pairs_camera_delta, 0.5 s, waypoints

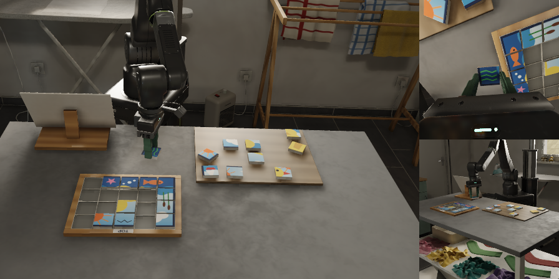R -170 27 1364, -6 83 55, -19 54 -82, 47. Base. Camera 862, 6 -83 -55

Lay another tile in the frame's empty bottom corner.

position x=-122 y=+38 z=-56 rotation rx=+0.6 ry=-9.1 rz=-5.9 grip=-5 | base forward=+0 left=+0 turn_left=+0.0
